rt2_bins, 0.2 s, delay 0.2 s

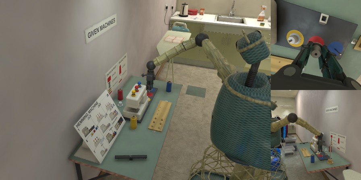R 735 -529 842, 0 0 -100, -8 -100 0, 30. Base. Camera 384 1220 1933, 23 -81 -54, -96 -28 2

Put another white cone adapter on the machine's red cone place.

0 128 128 122 128 128 128 254 128 128 128
